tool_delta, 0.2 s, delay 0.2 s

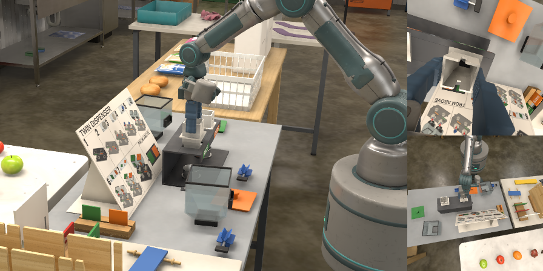R -9 696 1740, -1 100 -1, -23 -1 -97, 59. Base. Camera 888, 2 38 92, 100 -4 0

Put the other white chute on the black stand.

R500500511500500500490 B500500500
